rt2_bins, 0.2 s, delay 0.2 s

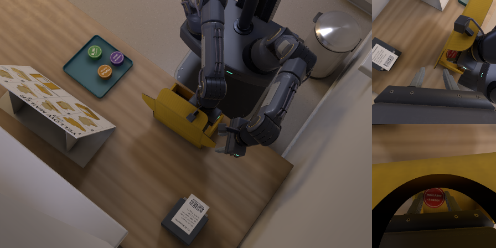R 533 88 82, 25 -2 -97, -6 -100 1, 53. L 586 198 209, 13 -41 -90, -94 -34 2, 46. Base. Camera 1006 247 1513, -30 -13 -95, -53 85 5

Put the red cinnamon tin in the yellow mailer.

0 128 128 119 129 127 128 101 128 128 128 128 128 128 149 128 128 128
